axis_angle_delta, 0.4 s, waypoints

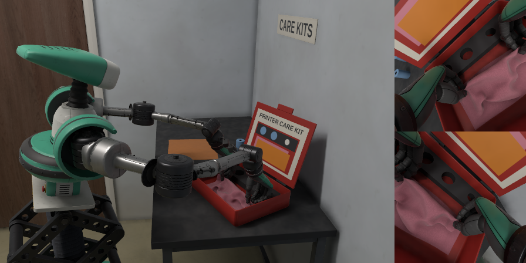R 594 -320 38, -27 2 -96, 95 17 -27, 0, tips 20 38 125, 20 52 121, 5 46 116, -11 42 110, -23 44 102. L 587 -140 43, -26 -4 -96, -96 6 26, 0, tips 18 -38 125, 20 -52 121, 5 -44 115, -11 -42 111, -22 -45 101. Base. Camera -33 -1153 716, 41 83 -37, 90 -44 0

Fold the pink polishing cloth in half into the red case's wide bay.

right position: -3.7 -0.2 5.4; rotation: -0.01 -1.00 -0.04 6.3; thumb: 0.1 1.3 -0.4; index: 0.1 -1.0 -0.5; middle: 0.0 -0.2 -0.2; ring: 0.0 0.1 0.0; little: 0.0 0.0 0.0
left position: -3.7 -0.2 5.5; rotation: 0.07 -0.99 0.11 6.8; thumb: 0.1 -1.3 -0.5; index: 0.0 1.1 -0.5; middle: 0.0 0.1 -0.1; ring: 0.0 0.0 0.0; little: 0.0 0.0 0.0
